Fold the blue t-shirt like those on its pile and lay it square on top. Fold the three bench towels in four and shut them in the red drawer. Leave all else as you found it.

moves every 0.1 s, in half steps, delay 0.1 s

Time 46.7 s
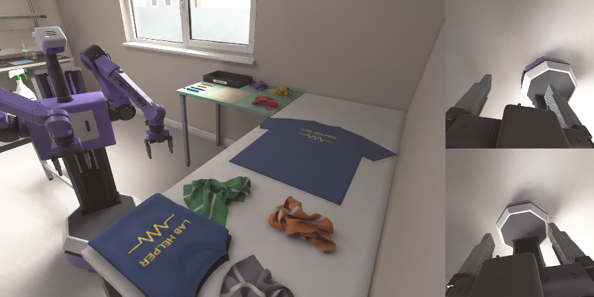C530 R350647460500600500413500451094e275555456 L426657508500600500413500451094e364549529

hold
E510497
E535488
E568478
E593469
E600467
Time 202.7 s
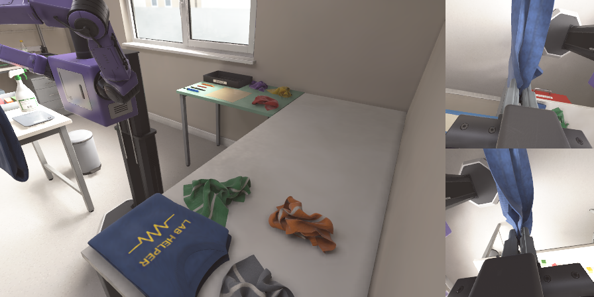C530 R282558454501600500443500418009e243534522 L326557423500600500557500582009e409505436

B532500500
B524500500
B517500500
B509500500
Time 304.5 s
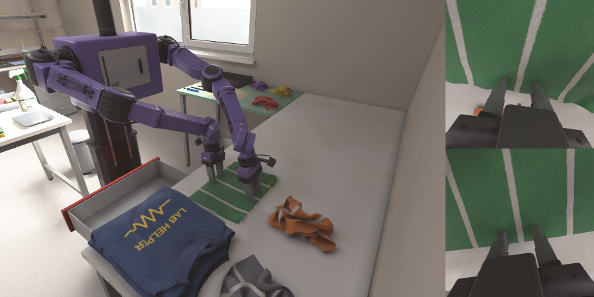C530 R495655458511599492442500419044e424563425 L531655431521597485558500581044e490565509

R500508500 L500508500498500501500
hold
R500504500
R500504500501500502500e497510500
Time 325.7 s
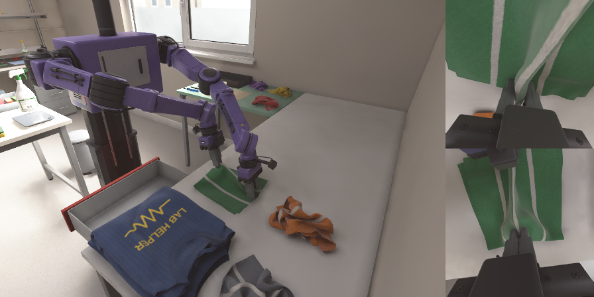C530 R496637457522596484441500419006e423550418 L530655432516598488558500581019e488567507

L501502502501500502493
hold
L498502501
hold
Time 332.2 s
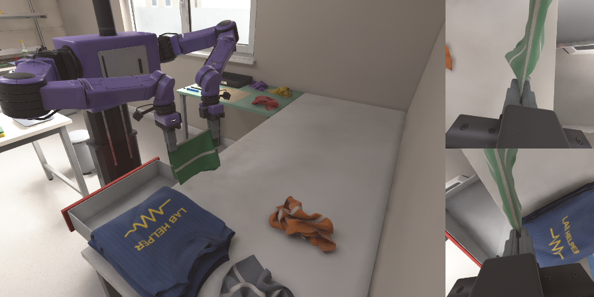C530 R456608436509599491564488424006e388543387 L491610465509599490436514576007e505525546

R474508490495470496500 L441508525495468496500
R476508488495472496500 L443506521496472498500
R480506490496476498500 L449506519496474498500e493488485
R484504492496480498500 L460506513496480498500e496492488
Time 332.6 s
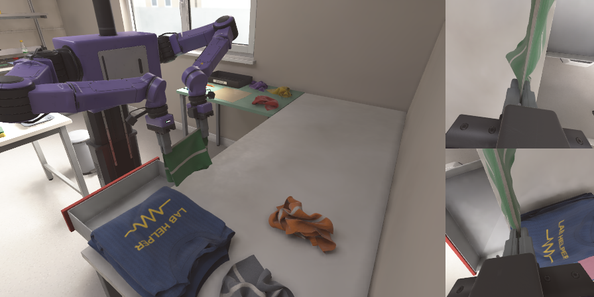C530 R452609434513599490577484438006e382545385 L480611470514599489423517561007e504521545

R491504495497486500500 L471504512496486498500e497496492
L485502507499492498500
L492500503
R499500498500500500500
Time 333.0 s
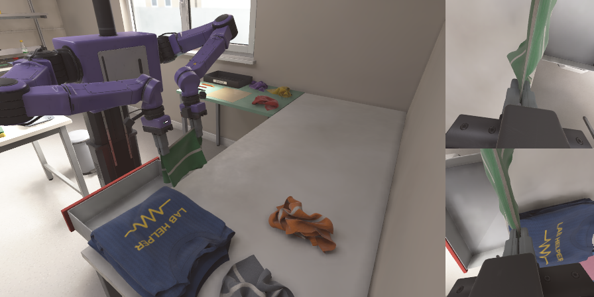C530 R451609433513599490580483442006e380545384 L477612471515598489420518557007e504520543

hold
hold
hold
hold
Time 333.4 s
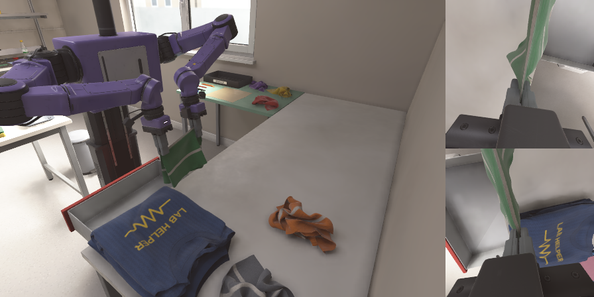C530 R451609433514599491580483443006e380545384 L476612471515598489420518557007e503520543

hold
hold
hold
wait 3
B492500500
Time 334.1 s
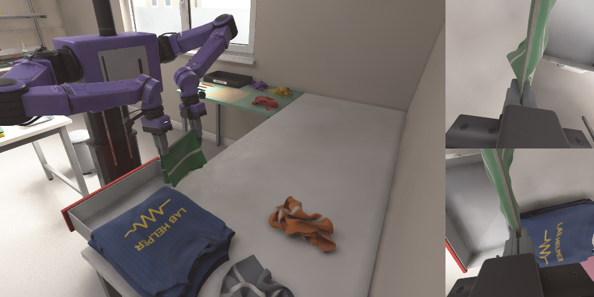C530 R451609433514599491580483443006e380545384 L476612471515598489420518557007e503520543

B478500500
B465500500
B460500500
B466500500
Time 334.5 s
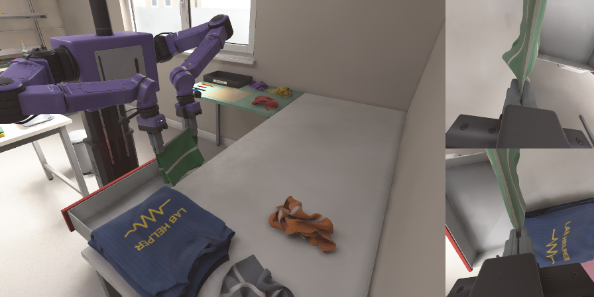C530 R441609441513599491580484443006e371545391 L467612478515598490420518557007e494520550

B481500500
hold
hold
hold
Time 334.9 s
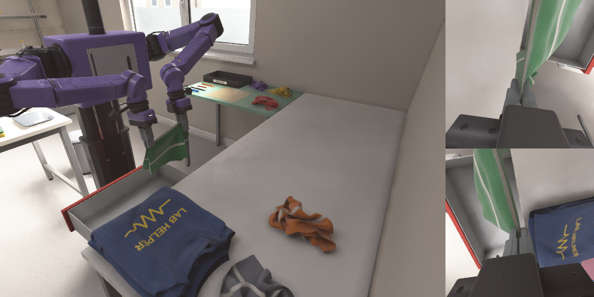C530 R438610443514599491580484443006e367545394 L463612481515598489420518557007e490520553

hold
hold
hold
hold
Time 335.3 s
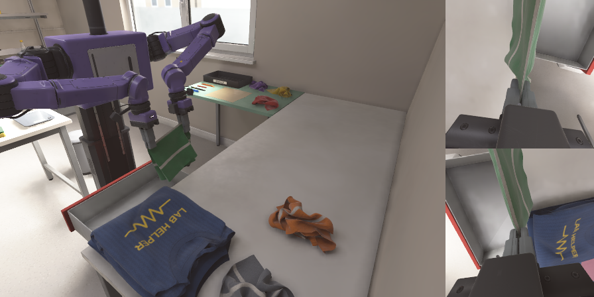C530 R437609444514599490580483443006e367545394 L463611481515598489420519557007e490520553

hold
R499506496499500498500 L500506497500500497500
R494512495498500494500 L495512496499500493500
R490522490497502490500 L491522492502502486500
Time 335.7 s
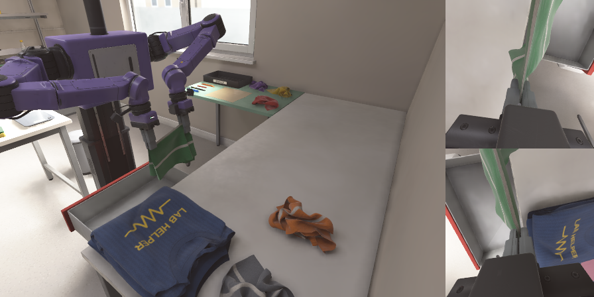C530 R437610443515598490580482443006e366546394 L463613481516598490420519557007e490520552

R489532486498502484500 L493530485501502482500
R490542480498502481500 L494540482503504478500
R488548479496502478500 L492546481503504475500
R487550480494502476500e444538496 L491548485504504472500e474516414
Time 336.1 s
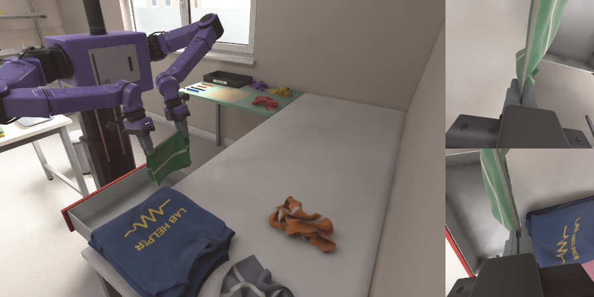C530 R436617440525596489577473443006e359550393 L462619478528596491424528558007e487520540

R485550484496502475500 L489548486504504472500
R486550488496502475500 L490548487502504470500
R489550489494502476500 L491550489501504472500
R489552489493502478500 L491552489496504475500
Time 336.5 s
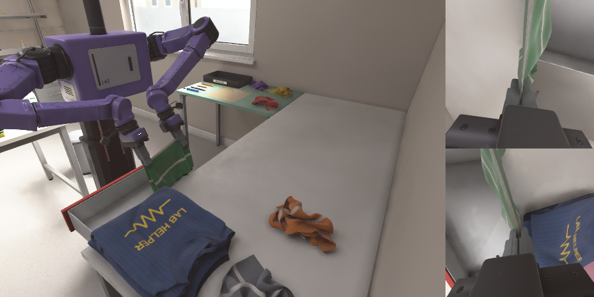C530 R433626438539591486572460443006e349557393 L460628476544589492431540560007e481524524

R489552489491504479500 L490552490494504479500e470538442
R487552493490504480500 L488552491490506480500
R486552495487504480500 L486552495488506481500
R485552497485504481500 L488552497487506483500
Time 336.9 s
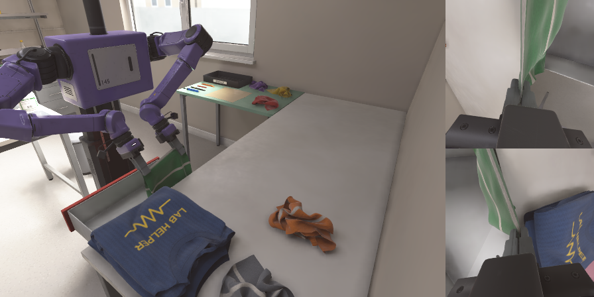C530 R431635436549585479565448445006e345562394 L458637474555582487438551560007e475531514

R486550498487504483500e483540511 L486550498487506483500
R487548500488502484500 L484548499488506484500
R488542501489502486500 L486542501489506486500e471548469
R491532502491502489500 L490532503491504489500
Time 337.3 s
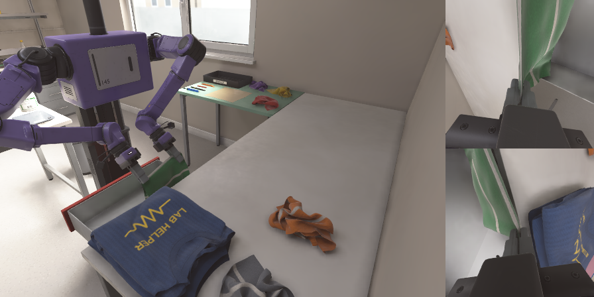C530 R429644436557577472559438448006e343569396 L456646474562575479446561557007e469539507

R493524501494502492500 L494524502494504492500
R497512500496502495500 L496514501496502495500
R497506500
hold
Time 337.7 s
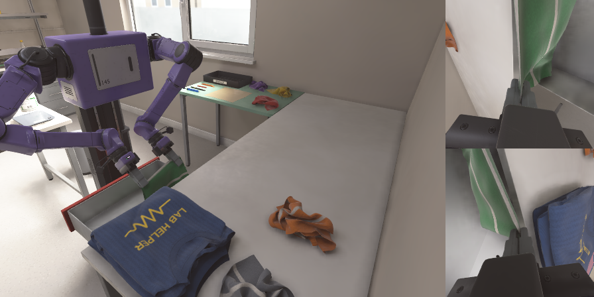C530 R428647436560574470556434449006e343571397 L455649474565572476449565556007e467543505

hold
hold
hold
hold
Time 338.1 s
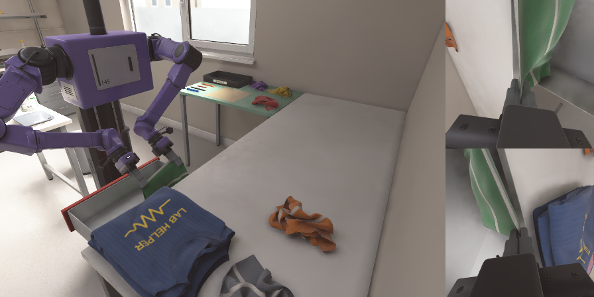C530 R428647436560574470556434449006e343571397 L455649474565572476449565556007e467543505

R500500500
hold
hold
hold
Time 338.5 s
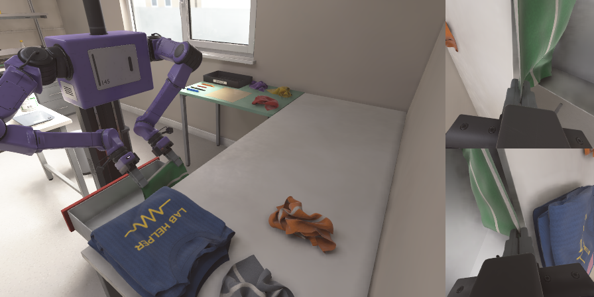C530 R428647436560574470556434449006e343571397 L455649474565572476449565556007e467543505

hold
hold
hold
R502500493 L504500495
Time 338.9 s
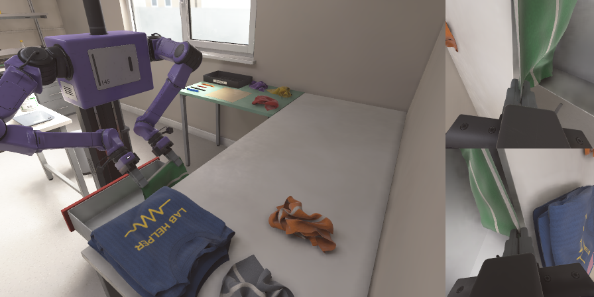C530 R428647436560574470556434449006e343571397 L455649474565572476449565556007e467543505

R506502488 L507502489
R508504478499500498500 L509504483
R508506478e504484492 L508506481
R505508481502500499500e526468488 L505508481
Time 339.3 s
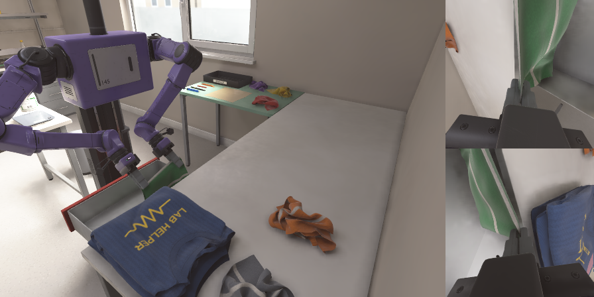C530 R429648433560574470555434450006e343570397 L456650471565572476449565556007e467543505

R501512484e545454483 L502512486501500502500
R489518493502500503500e537462486 L492516496502498503500
R480524503503500508500e521482494 L481522508505498506500
R468526515506498511500e503498500 L471526518507498509500
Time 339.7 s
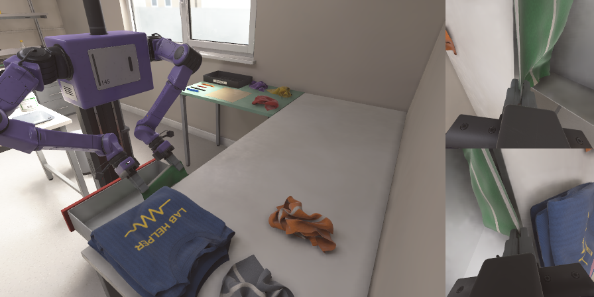C530 R428651432559575471556435449006e349564394 L455653470564574478447563557007e466545504

R463528521507498512500 L464528523509496511500
R461530525511498514500 L462528527510496513500
R464530525511498517500 L464528528511494517500
R464530525512498519500 L464528528512496519500e510520510
